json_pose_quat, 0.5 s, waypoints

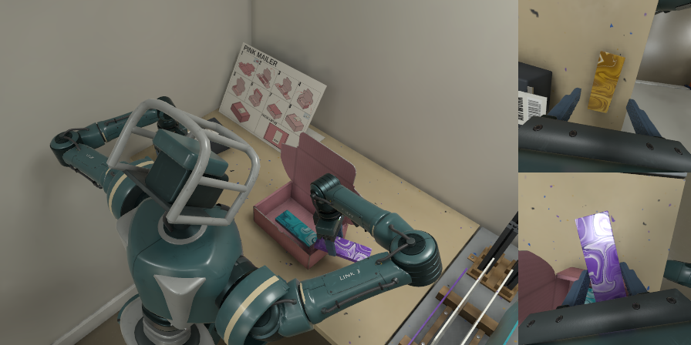R 399 -149 121, 10 -24 -97, -92 -38 -1, 54. L 289 474 85, 0 1 -100, -100 6 0, 82. Base. Camera -222 -492 1089, 48 51 -71, 73 -68 1
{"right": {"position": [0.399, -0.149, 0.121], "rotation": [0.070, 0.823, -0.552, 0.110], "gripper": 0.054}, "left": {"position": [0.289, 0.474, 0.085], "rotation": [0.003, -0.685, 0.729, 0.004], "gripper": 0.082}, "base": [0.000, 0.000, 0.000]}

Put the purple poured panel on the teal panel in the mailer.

{"right": {"position": [0.414, -0.017, 0.119], "rotation": [0.080, 0.721, -0.682, 0.094], "gripper": 0.044}}
